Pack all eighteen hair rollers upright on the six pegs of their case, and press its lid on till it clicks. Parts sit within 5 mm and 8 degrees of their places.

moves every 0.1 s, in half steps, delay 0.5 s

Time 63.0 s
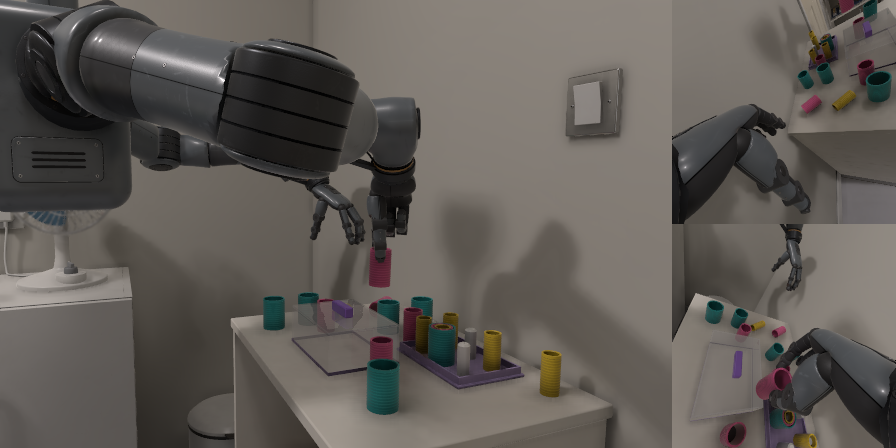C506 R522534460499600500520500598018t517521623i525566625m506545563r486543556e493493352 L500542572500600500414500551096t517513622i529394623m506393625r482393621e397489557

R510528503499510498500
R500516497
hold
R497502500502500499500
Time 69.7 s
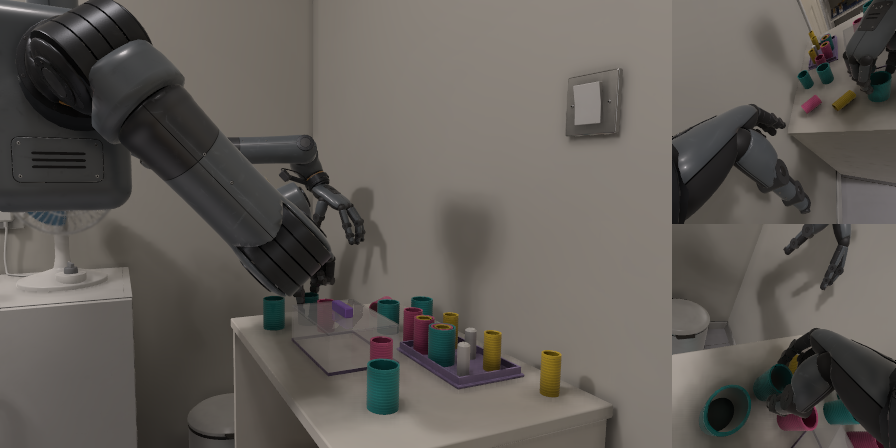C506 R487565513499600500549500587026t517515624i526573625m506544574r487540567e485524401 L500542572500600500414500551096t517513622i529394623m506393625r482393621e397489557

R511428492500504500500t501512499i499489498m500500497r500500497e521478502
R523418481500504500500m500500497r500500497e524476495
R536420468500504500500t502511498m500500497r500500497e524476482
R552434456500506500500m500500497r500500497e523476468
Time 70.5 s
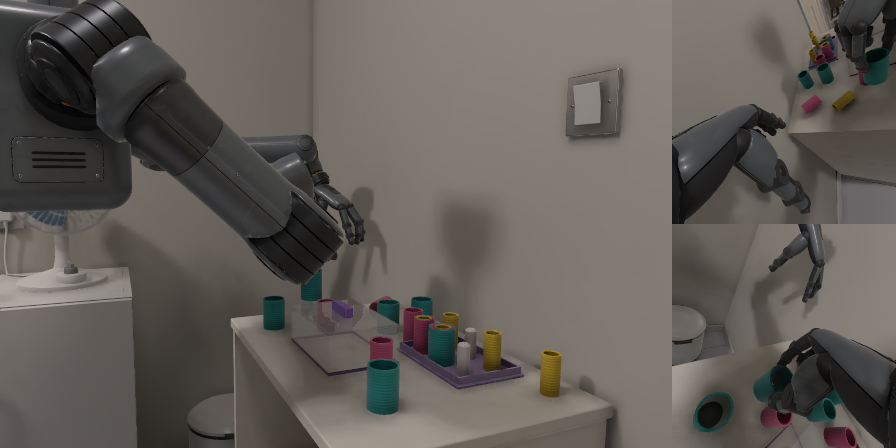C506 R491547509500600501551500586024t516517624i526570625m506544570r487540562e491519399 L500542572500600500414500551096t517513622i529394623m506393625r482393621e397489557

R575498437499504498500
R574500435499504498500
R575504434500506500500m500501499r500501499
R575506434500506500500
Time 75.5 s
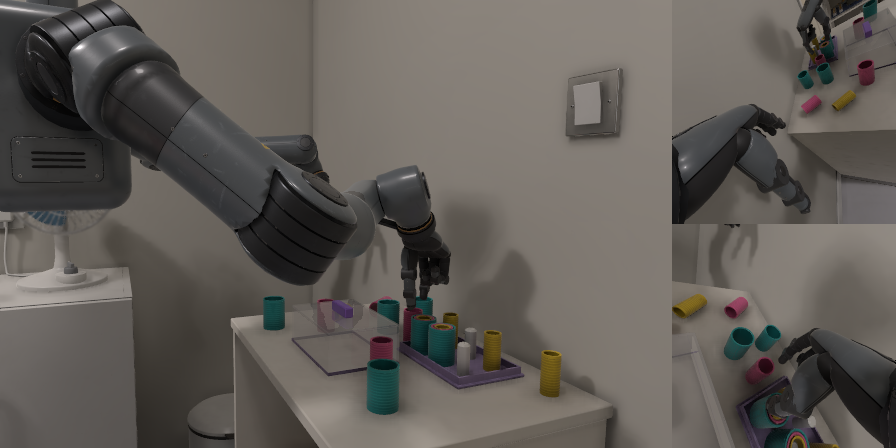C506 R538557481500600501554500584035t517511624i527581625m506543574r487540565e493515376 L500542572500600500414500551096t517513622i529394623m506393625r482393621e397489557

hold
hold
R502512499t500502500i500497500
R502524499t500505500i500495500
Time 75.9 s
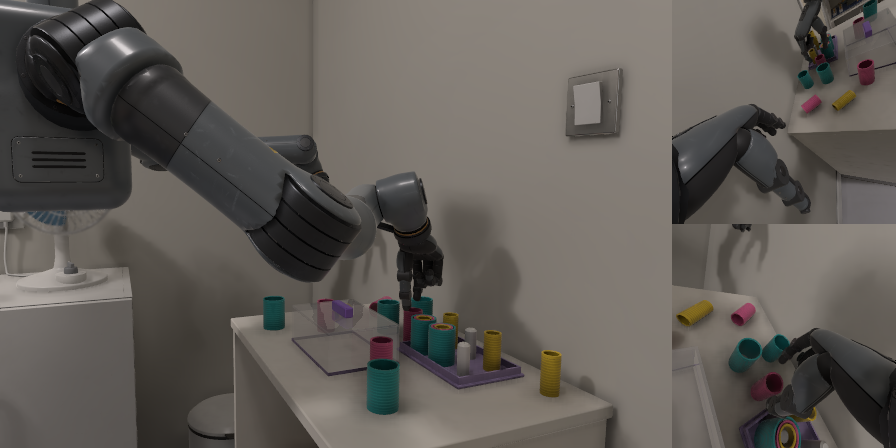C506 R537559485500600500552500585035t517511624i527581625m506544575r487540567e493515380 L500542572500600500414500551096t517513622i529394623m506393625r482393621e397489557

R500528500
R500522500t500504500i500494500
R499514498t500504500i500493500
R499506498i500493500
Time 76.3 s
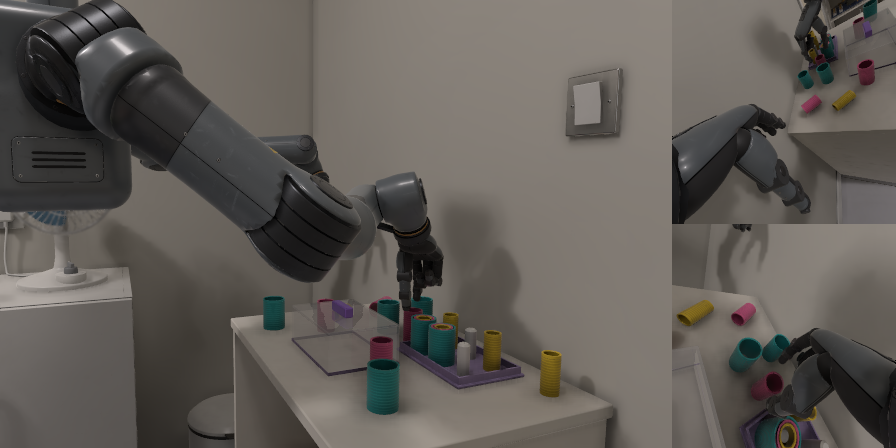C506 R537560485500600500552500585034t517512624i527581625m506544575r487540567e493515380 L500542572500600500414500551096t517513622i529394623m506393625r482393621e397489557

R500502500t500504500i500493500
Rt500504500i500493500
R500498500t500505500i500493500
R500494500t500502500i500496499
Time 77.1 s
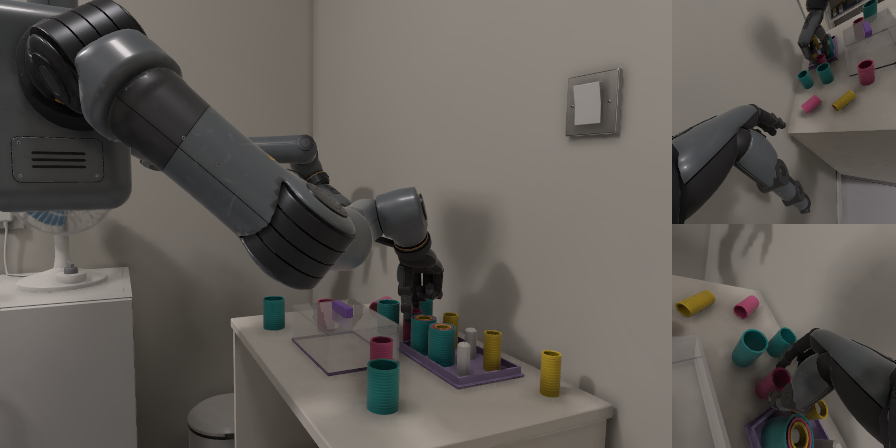C506 R537565485500600500552500585019t517520624i525567626m506544575r487540567e491517380 L500542572500600500414500551096t517513622i529394623m506393625r482393621e397489557

R535426474500486500500t502513498i499488497m500500497r500500497
R549432461500484500500m500500497r500500497
R557446455500486500500t503512498m500500497r500500497
R555468457500488500500
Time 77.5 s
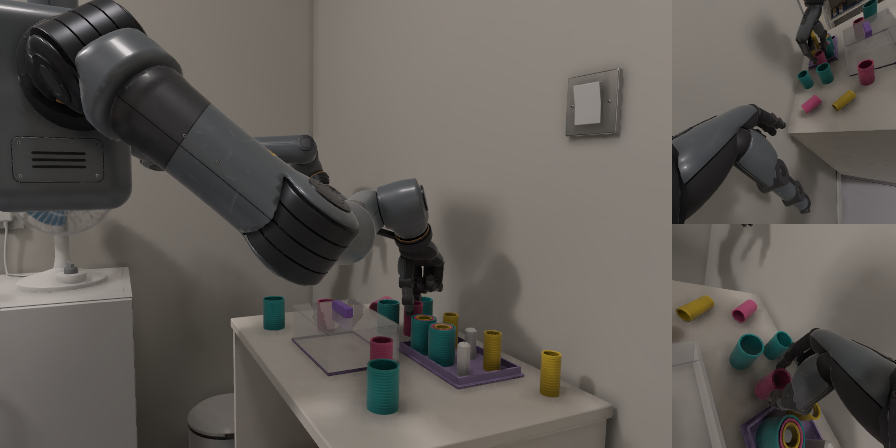C506 R538558484500600500550500587018t516520624i525565625m506544572r487540564e493515379 L500542572500600500414500551096t517513622i529394623m506393625r482393621e397489557

R537496473500490500500m500500497r500501497e508480491
R513518490e503494498
R502516499m500500497
Rr500501499
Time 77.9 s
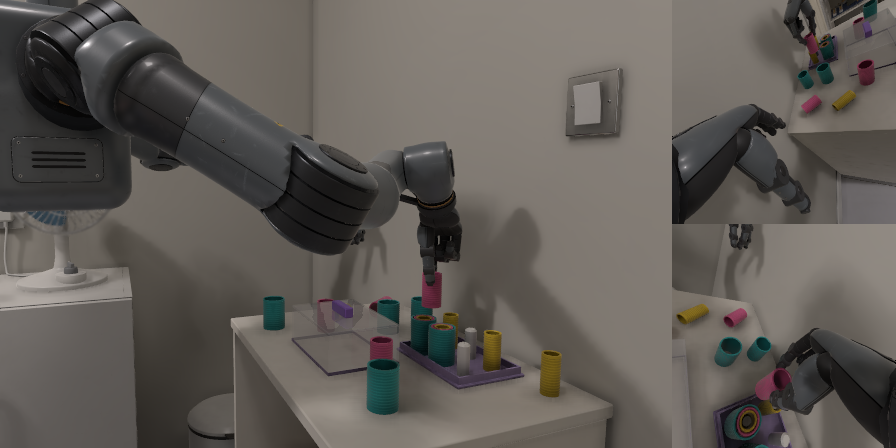C506 R547544477500600500541500591018t515521624i525565625m506544569r487540560e498506375 L500542572500600500414500551096t517513622i529394623m506393625r482393621e397489557

hold
hold
hold
R500506503500500503500
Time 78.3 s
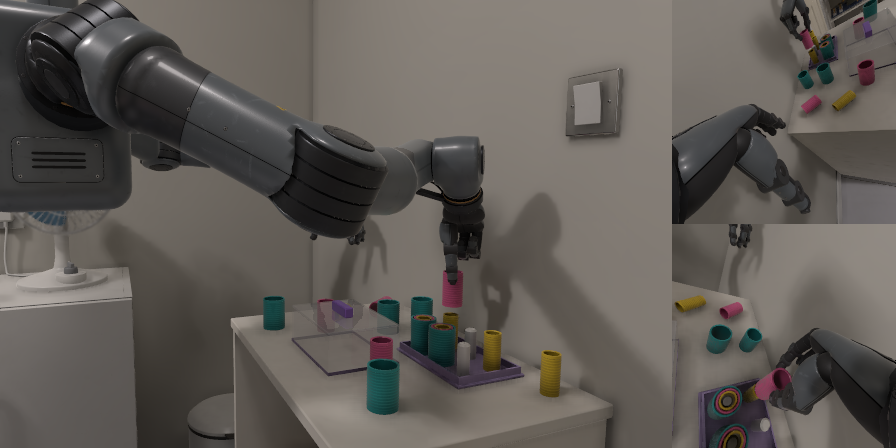C506 R552545474500600500536500593018t516521624i525565625m506544565r487541557e499504374 L500542572500600500414500551096t517513622i529394623m506393625r482393621e397489557

R501512504
R501516504
R501516502
R500520500
R497524500
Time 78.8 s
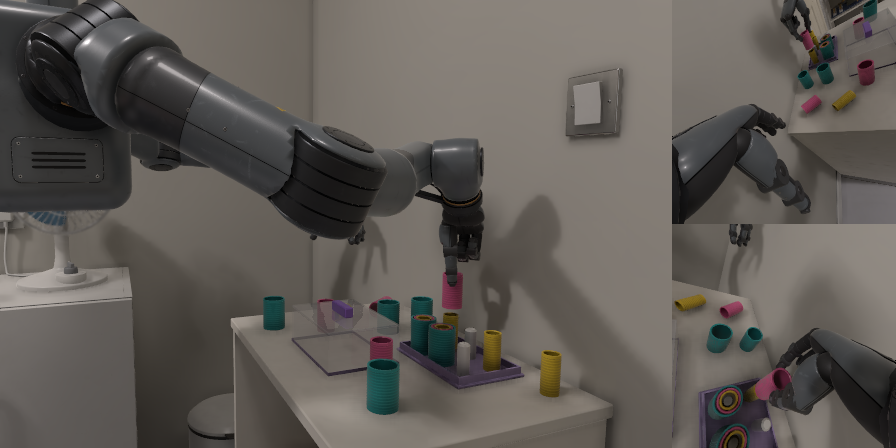C506 R552546474499600500537500593018t516521624i525565625m506544564r487542557e499504374 L500542572500600500414500551096t517513622i529394623m506393625r482393621e397489557

R497534500t504512498m500501499r500501499
R500544500
R502546499
R500542500
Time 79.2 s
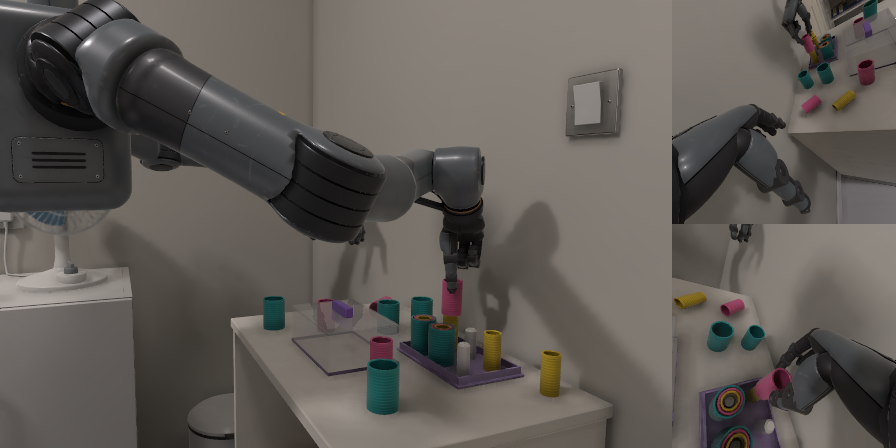C506 R553550474499600500537500593018t516521624i525565625m506544564r487542557e499505375 L500542572500600500414500551096t517513622i529394623m506393625r482393621e397489557

R500530500
R499520498
hold
hold
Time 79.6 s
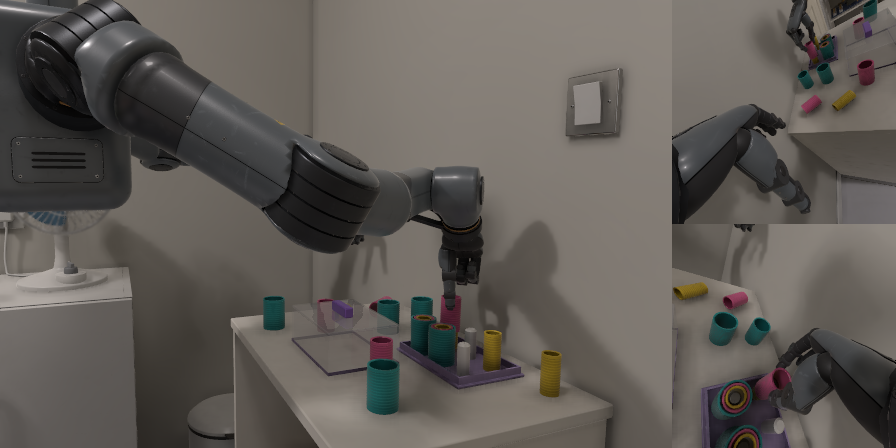C506 R552559474499600500536500593018t517521624i525565625m506545563r486543556e497508376 L500542572500600500414500551096t517513622i529394623m506393625r482393621e397489557

hold
R500500500
Rt501509498i499491497
Rt501503499i500497499
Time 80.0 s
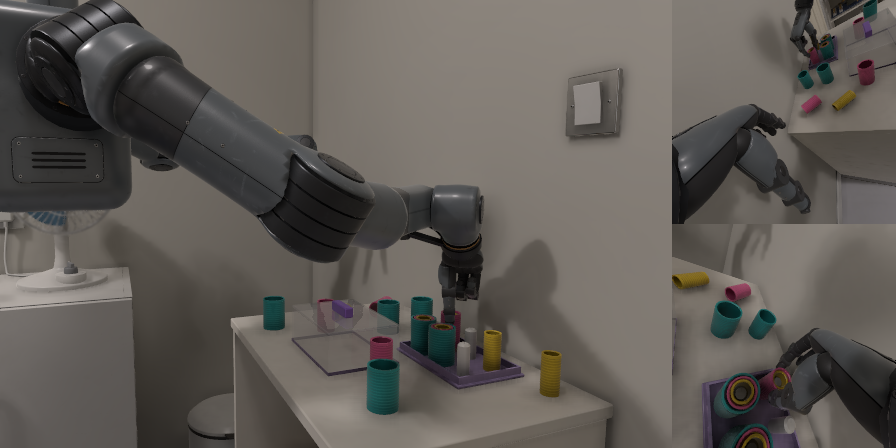C506 R552563474499600500537500593018t517520624i525565625m506545563r486543556e496510377 L500542572500600500414500551096t517513622i529394623m506393625r482393621e397489557

R500500500t500499500i500501500
Rt500499500i500501500
Rt500498500i500502500
R500498500t500498500i500502500
R500494500t500495500i500507500m500500502r500499502
R500484500t500491500i501512500m500499505r500499505
R498474501500498500500t500487500i501515500m500500506r500499506
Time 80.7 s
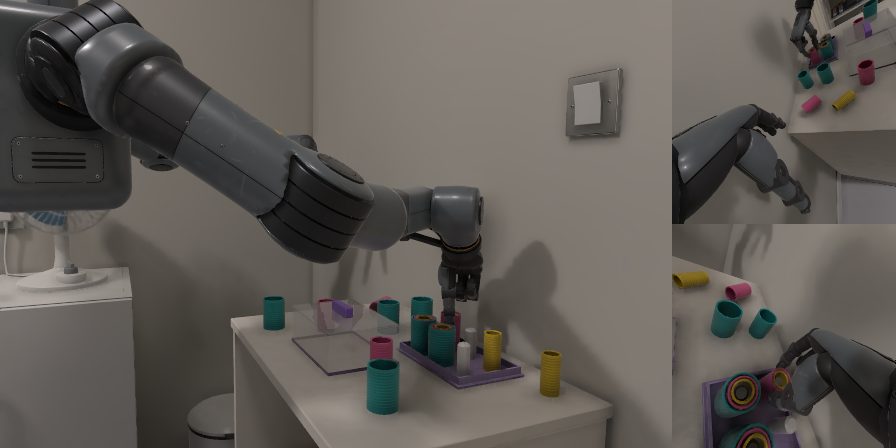C506 R552564474499600500537500593021t517519624i525567625m506545563r486543556e496510377 L500542572500600500414500551096t517513622i529394623m506393625r482393621e397489557

R495468514499490496500t500492500m500500506r500499505
R491466529500480490500t500498500m500500506r500499505
R486472548500474487500m500499505r500499504
R482482563502472486500r500499503 L500500500
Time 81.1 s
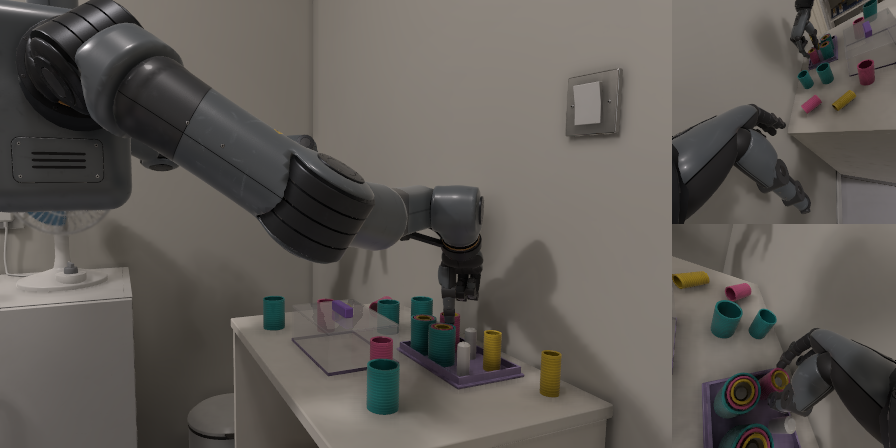C506 R552563474499600500537500593027t517515624i526572625m506545564r487542557e496509377 L500542572500600500414500551096t517513622i529394623m506393625r482393621e397489557

R481488569502470486500
R482494566502472486500r500500501
R482498566501472484500
R481502564501472484500
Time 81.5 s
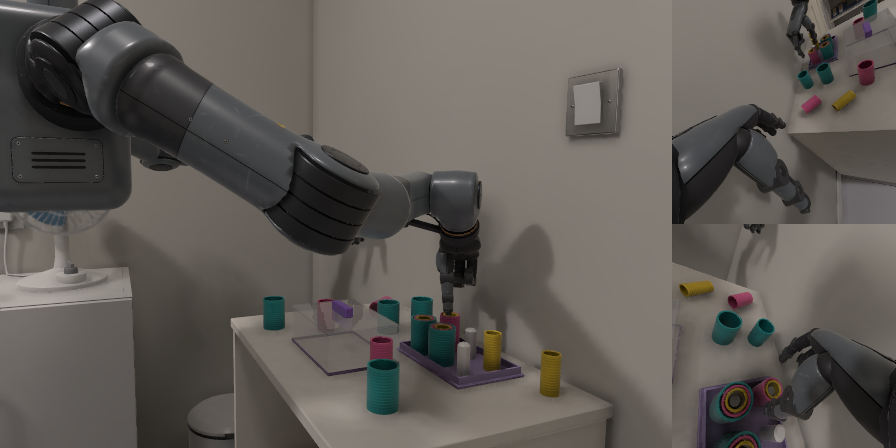C506 R551556479504600500527499596042t517506624i527585625m506544573r487541564e498507380 L500542572500600500414500551096t517513622i529394623m506393625r482393621e397489557

R481510559502474486500
R484520549502476489500
R491522529501482492500
R497518512501490494500
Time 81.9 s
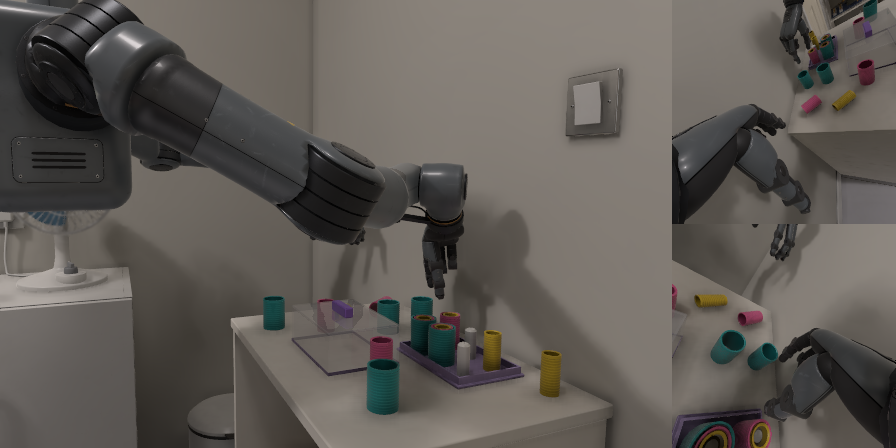C506 R548554493514599504505496600041t517507624i527585625m506544575r487540566e500506391 L500542572500600500414500551096t517513622i529394623m506393625r482393621e397489557

R498510501500496497500
R499502498
hold
R500500500
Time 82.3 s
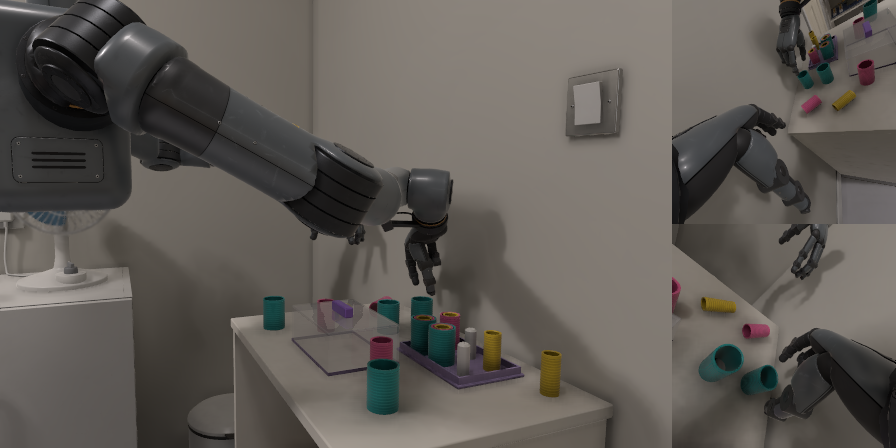C506 R544557506522597508485495599041t517507624i527585625m506544575r487540567e500506399 L500542572500600500414500551096t517513622i529394623m506393625r482393621e397489557

hold
hold
R500512500i500499500
R502526499t500503500i500497500
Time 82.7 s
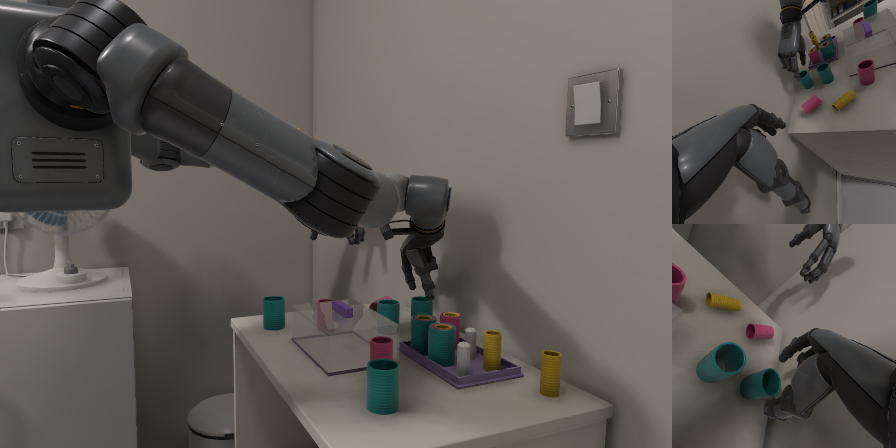C506 R544559506524597509482496598041t517507624i527585625m506544575r487540567e499507400 L500542572500600500414500551096t517513622i529394623m506393625r482393621e397489557

R502530499
R500522500i500497500
R498514501t500502500i500496500
R499508498t500502500i500496500
Rt500503500i500495500
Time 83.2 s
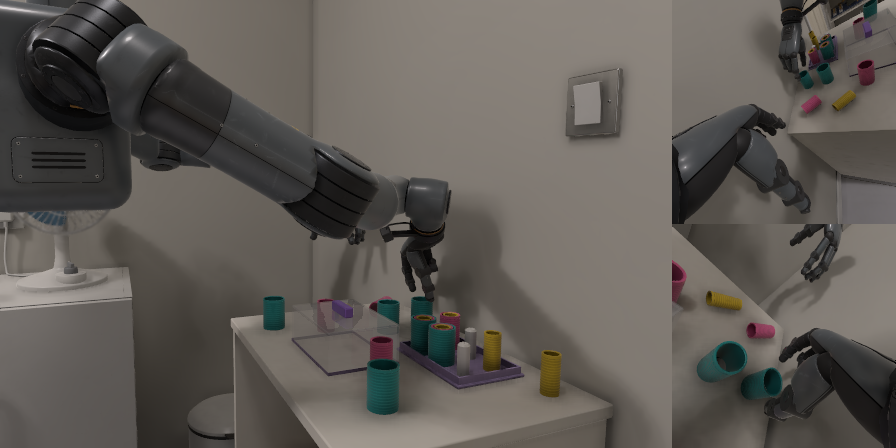C506 R544561506524597509482496598039t517508624i527584625m506544575r487540567e499508400 L500542572500600500414500551096t517513622i529394623m506393625r482393621e397489557

Rt500503500i500494500
Rt499503500i499494500
Rt499504500i499493500
R500496500t500504500i500493500
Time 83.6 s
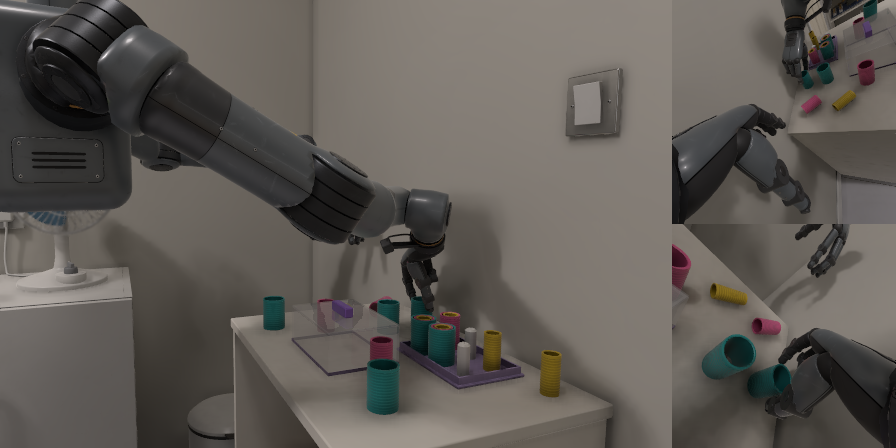C506 R544565506524597509482496598034t517511624i526579625m506544575r487540567e498509401 L500542572500600500414500551096t517513622i529394623m506393625r482393621e397489557

R500492500t500504500i499493500
R500484500i500495499
R500474497t501508499i500492498m500500498r500500498
R504458479500508500500t501512498i499489496m500500497r500500497
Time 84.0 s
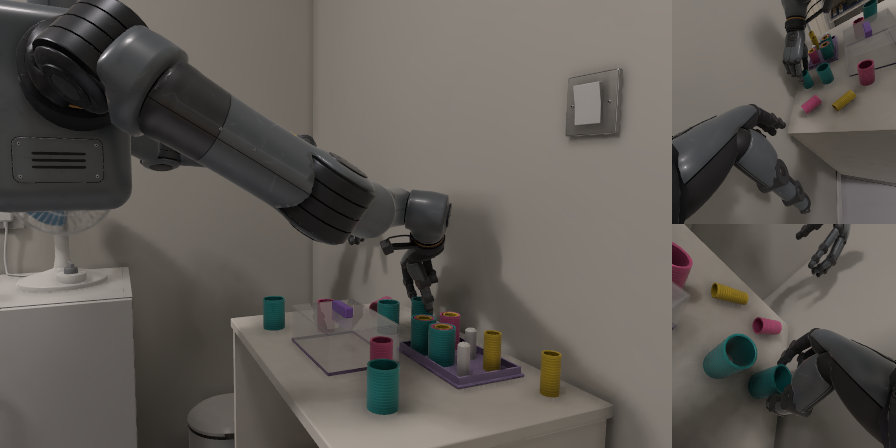C506 R544565506524597509482496598027t517514624i526572626m506544575r487540567e498509401 L500542572500600500414500551096t517513622i529394623m506393625r482393621e397489557

R509444458500514500500m500500497r500500497
R515442436500518500500t502514498i499487497m500500497r500500497e510484433
R518446424500520500500m500500497r500500497
R519448418500522500500t502513499m500500497r500500497
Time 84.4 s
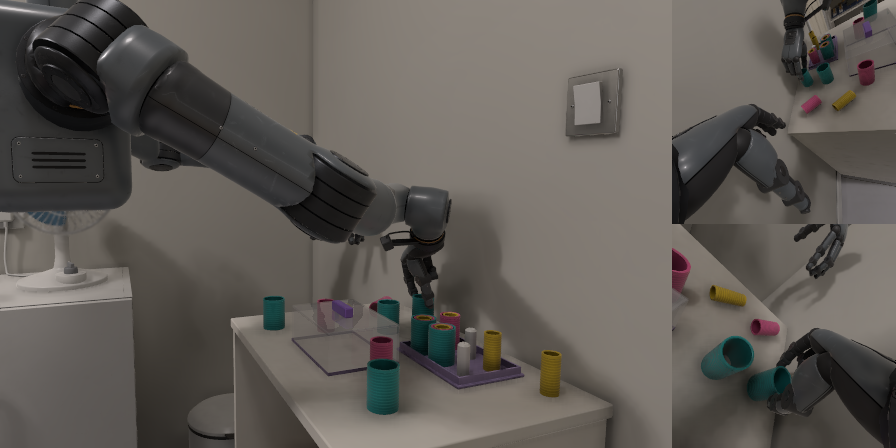C506 R544562506524597509482496598025t516515624i525569626m506544574r487540566e499508400 L500542572500600500414500551096t517513622i529394623m506393625r482393621e397489557

R518454417501522502500
R519468421500520503500m500500497r500500497
R516484431498516501500
R509504456500510500500t503513498m500500497r500501498
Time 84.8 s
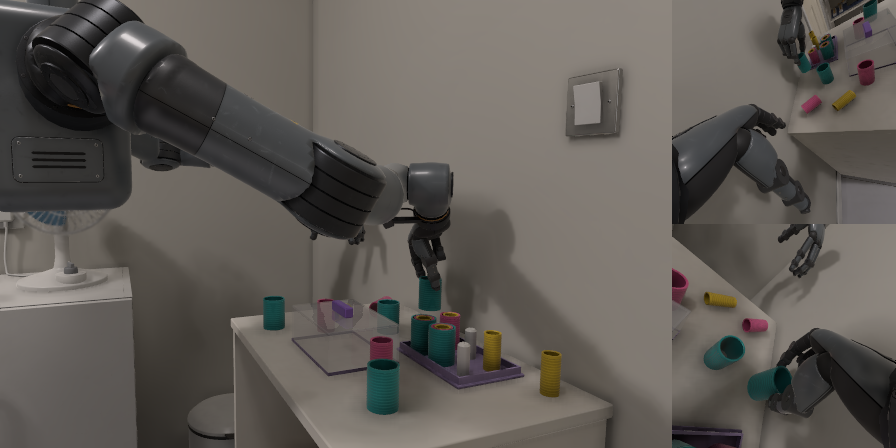C506 R547550493526597506495496600024t516516623i525568625m506544570r487540562e500505387 L500542572500600500414500551096t517513622i529394623m506393625r482393621e397489557

R504518482500506500500
R500516497
Rm500501498r500501499
R500500500
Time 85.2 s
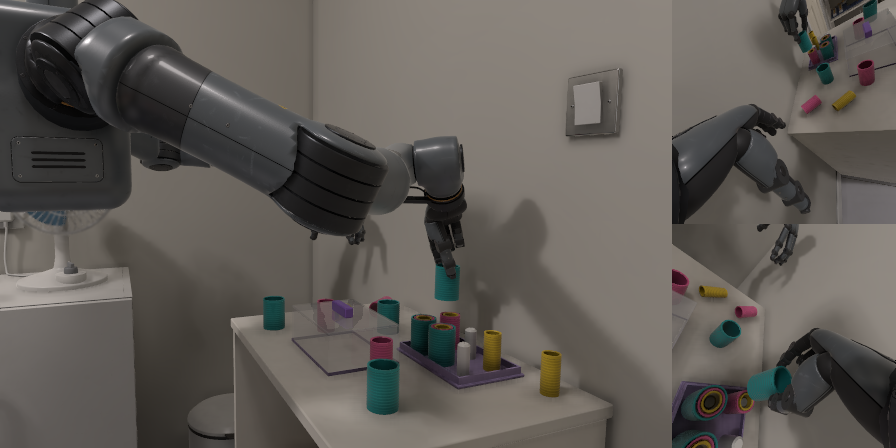C506 R551542476525597502510495599024t515516624i525568625m506544566r487540559e499503372 L500542572500600500414500551096t517513622i529394623m506393625r482393621e397489557

hold
hold
R500502503502500499500
R499506506503500498500
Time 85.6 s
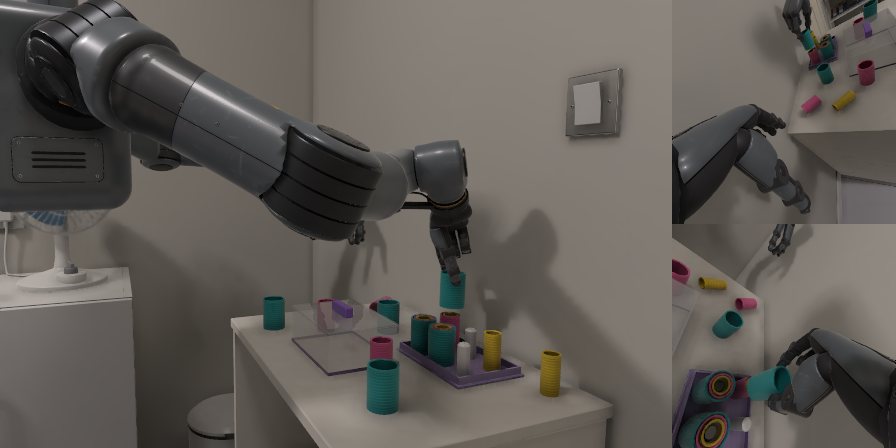C506 R552545474525597501513495599024t516516624i525568626m506544564r487542558e497504370 L500542572500600500414500551096t517513622i529394623m506393625r482393621e397489557

R498510504
R498512501
R500514500
R500516500
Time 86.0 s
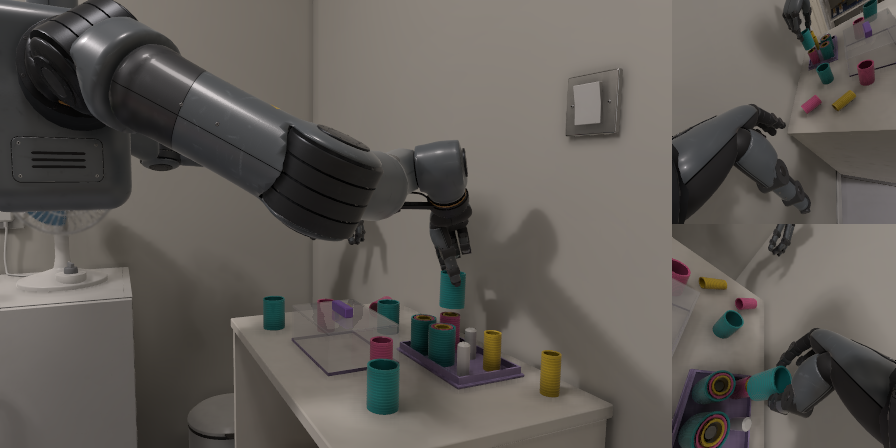C506 R552545474526597502513495599025t516516624i525568626m506545563r487542557e497504370 L500542572500600500414500551096t517513622i529394623m506393625r482393621e397489557

R500520500
R500524500
R500534500
R500544500
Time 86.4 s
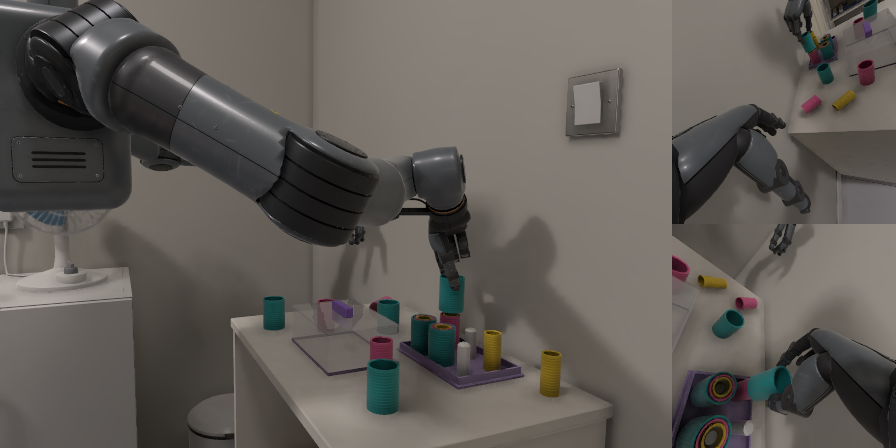C506 R552548475526596503513494599025t516516624i525568626m506545563r487542557e497505370 L500542572500600500414500551096t517513622i529394623m506393625r482393621e397489557

R500548500
R500542500
R498530501
R499518498
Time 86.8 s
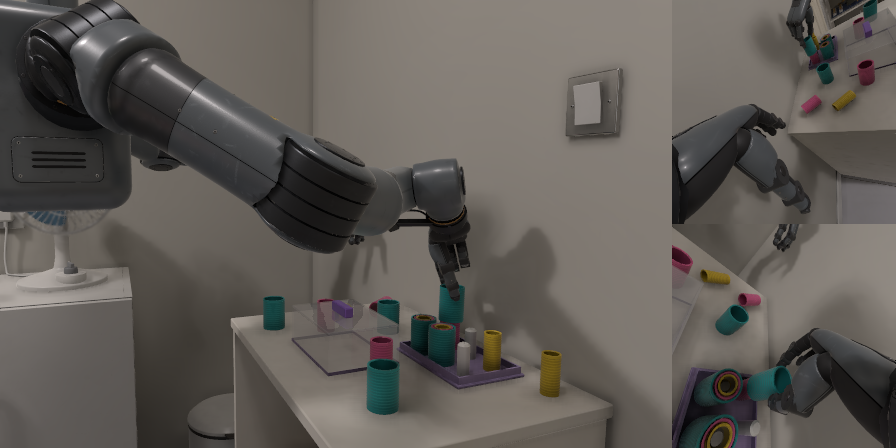C506 R552553475526596503513494599025t516516624i525568626m506545563r487542557e496507371 L500542572500600500414500551096t517513622i529394623m506393625r482393621e397489557

R499508498
hold
R500500500
hold
